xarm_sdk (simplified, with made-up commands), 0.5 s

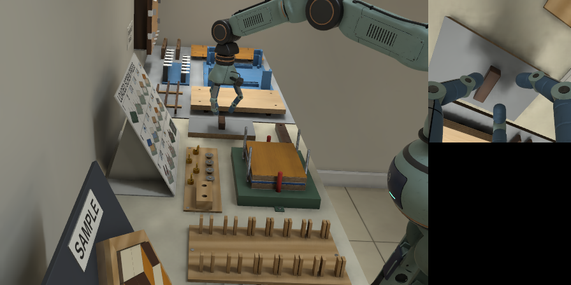R 590 -354 86, 0 0 -100, 99 14 0, 46, tips 0 -31 147, 27 16 146, -27 16 147. Base. Camera 459 1287 671, 8 -91 -40, -99 -12 7
arm.set_servo_cartesian([590.0, -353.6, 86.1, 179.9, 0.1, 97.9])
arm.set_gripper_position(276)
arm.move_thumb(0.0, -31.1, 146.6)
arm.move_index(26.9, 15.8, 146.3)
arm.move_middle(-26.9, 15.5, 146.9)
base.move(0.0, 0.0, 0.0)

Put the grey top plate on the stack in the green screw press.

arm.set_servo_cartesian([590.4, -353.3, 86.1, 179.9, 0.1, 97.9])
arm.set_gripper_position(274)
arm.move_thumb(0.0, -31.4, 146.6)
arm.move_index(27.0, 15.8, 146.2)
arm.move_middle(-26.6, 15.9, 146.8)
base.move(4.9, -37.2, 0.0)
